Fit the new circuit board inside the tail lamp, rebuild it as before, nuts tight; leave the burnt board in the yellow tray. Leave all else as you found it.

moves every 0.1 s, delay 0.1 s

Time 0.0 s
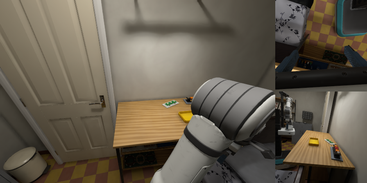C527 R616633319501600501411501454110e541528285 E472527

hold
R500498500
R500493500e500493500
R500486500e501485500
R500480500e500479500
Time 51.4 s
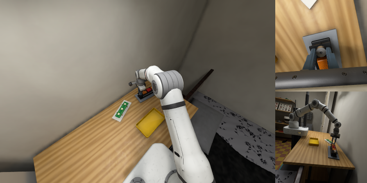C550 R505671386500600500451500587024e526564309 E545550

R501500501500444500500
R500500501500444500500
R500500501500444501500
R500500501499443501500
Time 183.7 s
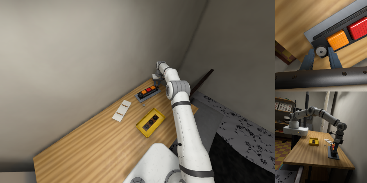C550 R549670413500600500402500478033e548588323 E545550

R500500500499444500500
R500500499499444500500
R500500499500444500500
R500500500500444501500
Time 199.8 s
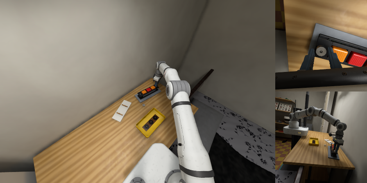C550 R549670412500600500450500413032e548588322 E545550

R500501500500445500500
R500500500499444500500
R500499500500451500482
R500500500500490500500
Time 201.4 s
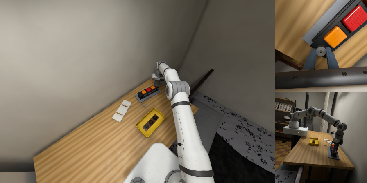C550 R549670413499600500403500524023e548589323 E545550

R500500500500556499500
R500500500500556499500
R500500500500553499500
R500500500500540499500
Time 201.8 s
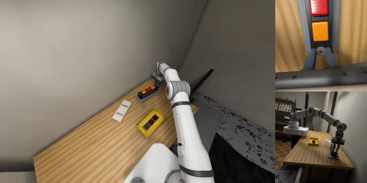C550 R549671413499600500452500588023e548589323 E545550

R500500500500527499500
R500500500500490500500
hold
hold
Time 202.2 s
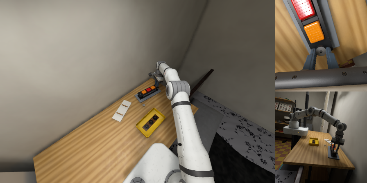C550 R549671413500600500465500594023e548588323 E545550

hold
hold
R500499500500499500510
R500499500500500500509
R500499500500500500500
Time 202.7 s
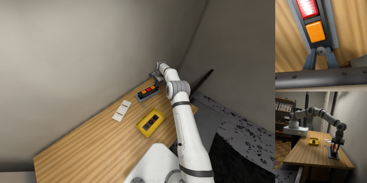C550 R549670413500600500464500593023e548588323 E545550

hold
hold
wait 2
R500494500
R499488499500498499500
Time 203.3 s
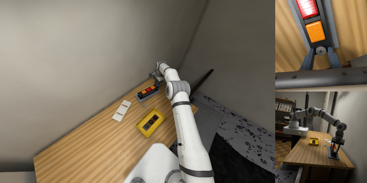C550 R549670413500600500464500593032e548588323 E545550

R496485493500491499500
R491487486500482500504
R485492477500469501500
R480497470500458501500
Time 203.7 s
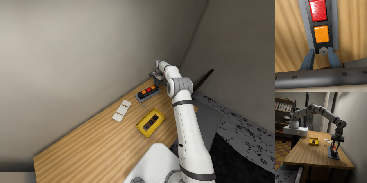C550 R546665409500600500446500584036e547581320 E545550

R476499466499453500500
R476499465499451500500
R476499464500450500500
R477499464500450500500
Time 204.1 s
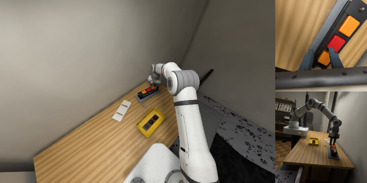C550 R536665394500600500404500529036e542565313 E545550

R476499464499450500500
R476501465499451500500
R476506465499451501500
R477513464499450501500
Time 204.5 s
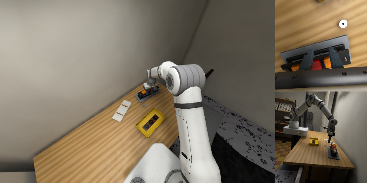C550 R525665379500600501410501456036e537554304 E545550

R477523465499452500500
R478530469500456500500
R484526476500466500500
R491517485499478500500
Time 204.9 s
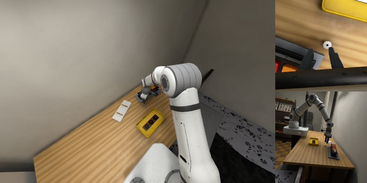C550 R515676365500600501458501409036e531551301 E545550

R496508493499490500500
hold
R500500500500500501500
hold
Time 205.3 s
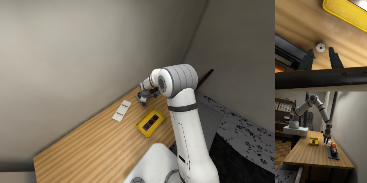C550 R514679362500600500471500404036e529552301 E545550

hold
hold
R500506500
R500512500
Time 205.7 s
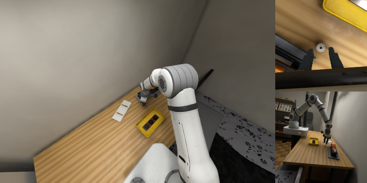C550 R514679362500600500471500404036e529552301 E545550

R500515501
R499514501
R500509500
R500504500
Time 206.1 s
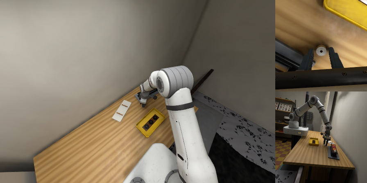C550 R513685363500600500471500404036e528555304 E545550

hold
R500500500500500500483
hold
hold
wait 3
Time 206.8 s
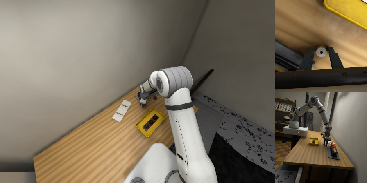C550 R514686363500600500471500404036e528556305 E545550

hold
hold
hold
hold
R500494500
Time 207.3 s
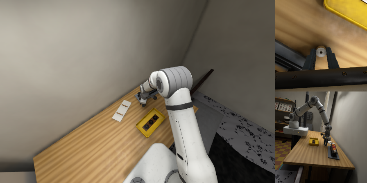C550 R514686363500600500471500404024e528556305 E545550

R499486501500497500500
R498475505500485500500
R496466511500471500500
R494461516500461500500
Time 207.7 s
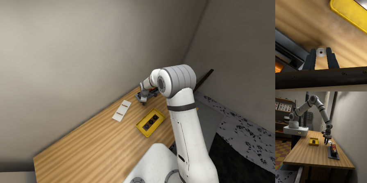C550 R513678364500600500486500401024e529553302 E545550

R493464518500455500500
R493474518500452500500
R493485518500451500500
R493494519500451500500
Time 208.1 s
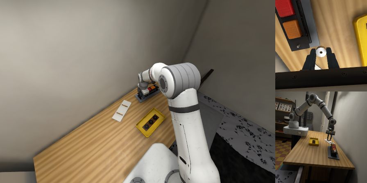C550 R510664372500600500551500414024e529550300 E545550

R492499519499451501500
R492500519499451501500
R493500518500453501500
R495500514501461500500
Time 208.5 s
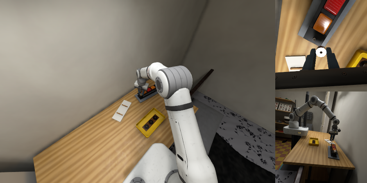C550 R507663380500600499595500470024e527555303 E545550

R496500510501472500500
R498500505500485500500
R499500502
R500500500500499500500
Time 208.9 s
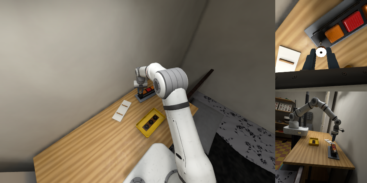C550 R506664384500600500600500505024e526558306 E545550

hold
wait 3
R500500501
R500502502
R500504503
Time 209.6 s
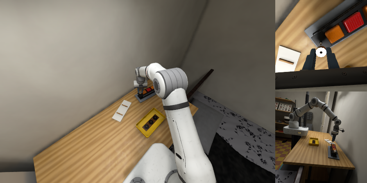C550 R506664384500600500600500505024e526559306 E545550

R499504503
R499503503
R499504503
R500504502
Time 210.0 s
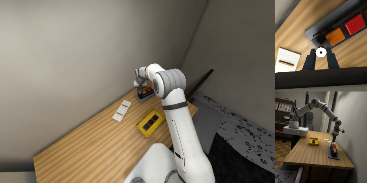C550 R505665385500600500600500505024e526561307 E545550

R500504501
R500504500
R500505499
R500505499
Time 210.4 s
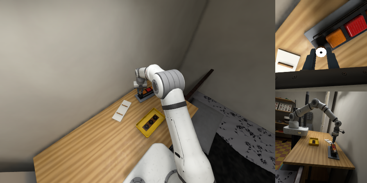C550 R505668386500600500600500505024e526562308 E545550

R500505499
R500505500
R500505500
R500504500
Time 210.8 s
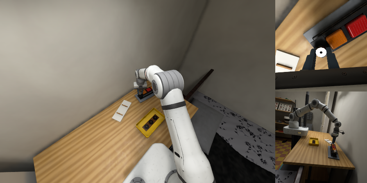C550 R505670386500600500600500505024e526563309 E545550

hold
hold
R499501500500521500500
R499501500500543500500
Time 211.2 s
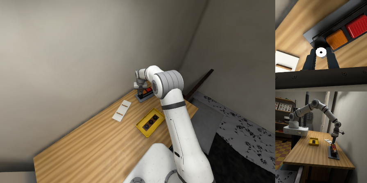C550 R505670386500600500600500501024e526563309 E545550

R500501500500552500500
R500501500501553500500
R500501500501553500500
R500501500500553500500
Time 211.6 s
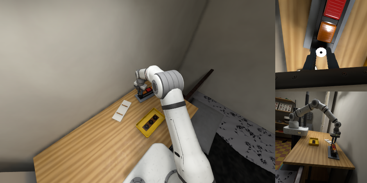C550 R506670386500600500573501432024e526563309 E545550

R500501500500553500500
R500501500500552499500
R500501500500552499500
R500501500500553500500
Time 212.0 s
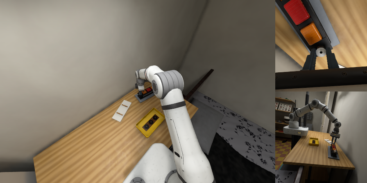C550 R506670386500600500504500400024e526563309 E545550

R500501500500553500500
R500501500500552500500
R500501500500552499500
R500501500500553499500
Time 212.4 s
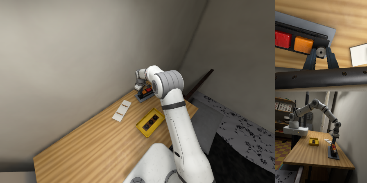C550 R505670386500600500433500426024e526563309 E545550

R500501500501553500500
R500501500501552500500
R500501500500552499500
R500501500500552499500
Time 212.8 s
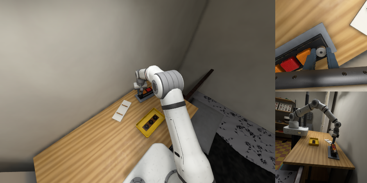C550 R505670386500600500400500495024e526563309 E545550

R500501500501552500500
R500501500501553500500
R500501500500553500500
R500501500500552500500
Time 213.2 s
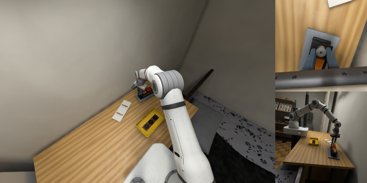C550 R505670386500600500426500567024e526563309 E545550

R500501500500552499500
R500501500500552499500
R500501500500552500500
R500501500501553500500
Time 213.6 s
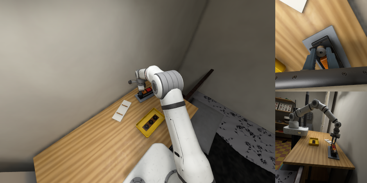C550 R505670386500600500494500600024e526564309 E545550

R500501500501553499500
R500501500500552499500
R500500500500552500500
R500500500501545500510
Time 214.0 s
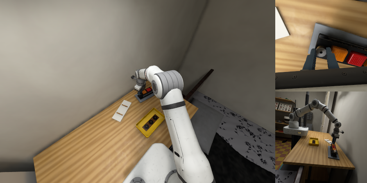C550 R505670386500600500567500575024e526564309 E545550

R500500500500508500509
R500499500500467500500
R500498500500448500500
R500497500500444500500
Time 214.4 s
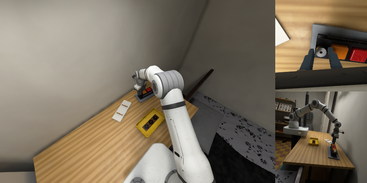C550 R506670386500600500562500579033e526563309 E545550

R500498500499444500500
R500499500499444501500
R500500500500444501500
R500500500500445500500
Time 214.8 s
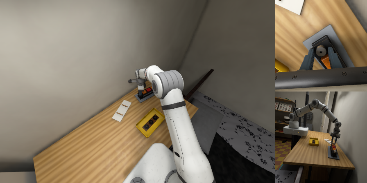C550 R506670386500600500483500599033e526563309 E545550

R500500499500445500500
R500500500499444500500
R500500500499444500500
R500500500499444501500
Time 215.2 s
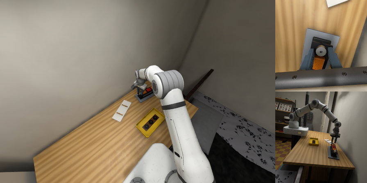C550 R506670386500600500416500554033e526563309 E545550

R500500500500444501500
R500500500500444500500
R500499499500444500500
R500500500499444500500
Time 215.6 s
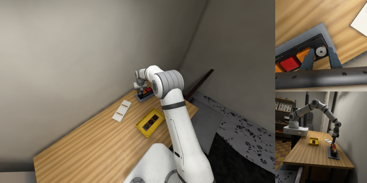C550 R505670386500600500404500473033e526563309 E545550

R501500500499445500500
R500500500500445501500
R500499500500444501500
R500499500500444500500
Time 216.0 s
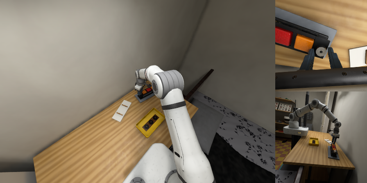C550 R506670386500600500455500411033e526563309 E545550

R500501500500444500500
R500501500500444500500
R500501499499444500500
R500500500499445500500
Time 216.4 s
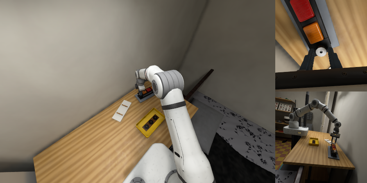C550 R506670386500600500536500407033e526563309 E545550

R500500500500445501500
R500500500500448501500
R500499500500467500500
R500500500500488500500
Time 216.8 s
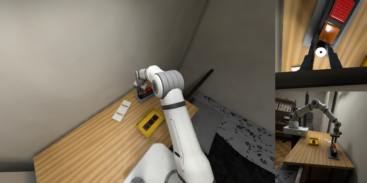C550 R506670386500600500591500458033e526563309 E545550

hold
hold
R500499500500523500487
R499500500500547500500
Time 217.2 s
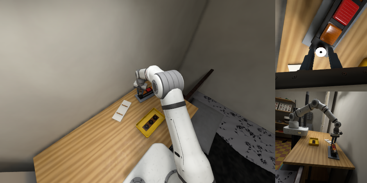C550 R506670386500600500591500458033e526563309 E545550

R500500500500555499500
R500500500500555499500
R500500500501556500500
R500500500501556500500
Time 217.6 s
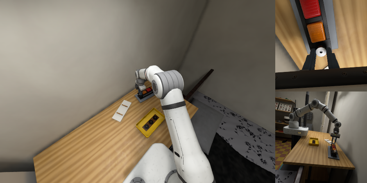C550 R506670386500600500532500405025e526563309 E545550

R500500500500556499500
R500500500500556499500
R500500500500556500500
R500500500500556500500
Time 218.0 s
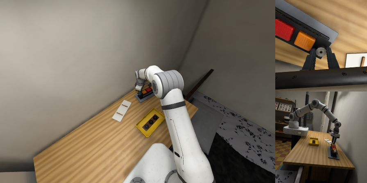C550 R506670386500600500451500413025e526563309 E545550

R500500500500556500500
R500500500501556500500
R500500500501556499500
R500500500500556499500
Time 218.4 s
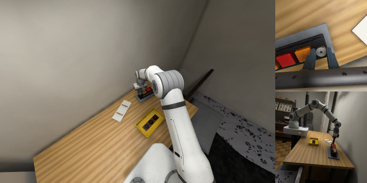C550 R506670386500600500403500478025e526563309 E545550

R500500500500555500500
R500500500501555500500
R500500500501556499500
R500500500500556499500
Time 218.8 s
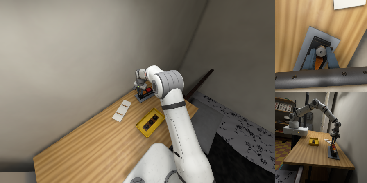C550 R506670386500600500418500557025e526563309 E545550

R500500500500556500500
R500500500500556500500
R500500500500556499500
R500500500500556499500
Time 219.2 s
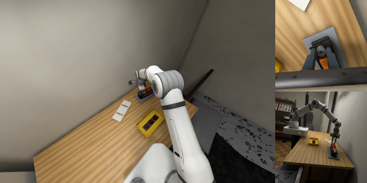C550 R505670386500600500487500599025e526563309 E545550

R500500500501556500500
R500500500501556500500
R500500500500556499500
R500500500500548499510
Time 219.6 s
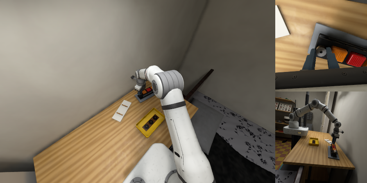C550 R505670386500600500565500576024e526563309 E545550

R500500500500509500508
R500499500500468501500
R500499500500448500500
R500499500500444500500
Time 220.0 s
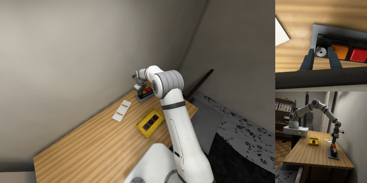C550 R506670386500600500562500579032e526563309 E545550

R500499499500444500500
R500499500499445501500
R500500500499445501500
R500501500500444500500
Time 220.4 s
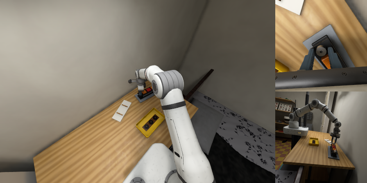C550 R505670386500600500483500599032e526563309 E545550

R500500500500444500500
R500499499499444500500
R500500500499444500500
R500500500500444501500
